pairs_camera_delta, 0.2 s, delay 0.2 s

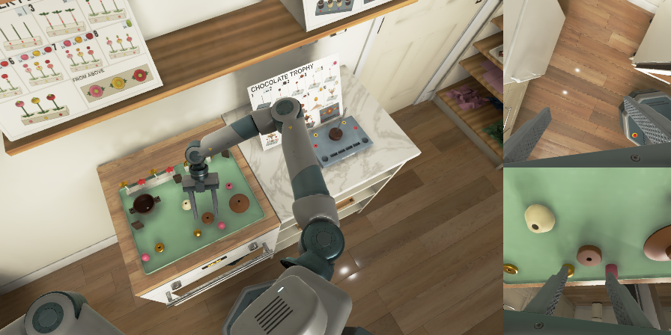R -174 181 1184, 7 90 42, 100 -9 3, 66. L -646 664 785, 2 46 89, 52 -76 38, 128. Base. Camera 2063, -2 -46 -89

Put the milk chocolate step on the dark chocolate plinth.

R: position x=+0 y=+10 z=+21 rotation rx=+0.0 ry=+0.0 rz=+0.1 | L: position x=+0 y=+0 z=+0 rotation rx=+0.1 ry=+0.0 rz=+0.0 | base forward=+0 left=+0 turn_left=+0.0
